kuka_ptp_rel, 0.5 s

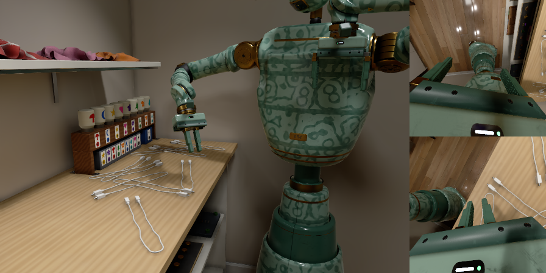R joints 0 78 -18 128 94 -61 -7, 349 -289 130, 25 43 -87, 87 -50 0, 20. L joints 117 42 -87 133 -102 112 -125, 294 141 359, 0 0 -100, 0 -100 0, 110. Torso joints 407. Base. Camera 1195 317 412, -81 -54 -22, -56 83 0

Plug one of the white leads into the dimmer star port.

R: PTP_REL {A1 18.12, A2 -18.83, A3 -10.21, A4 -20.51, A5 10.84, A6 -21.34, A7 -23.90}
L: PTP_REL {A1 0.01, A2 -0.02, A3 0.05, A4 0.08, A5 0.02, A6 -0.01, A7 0.11}
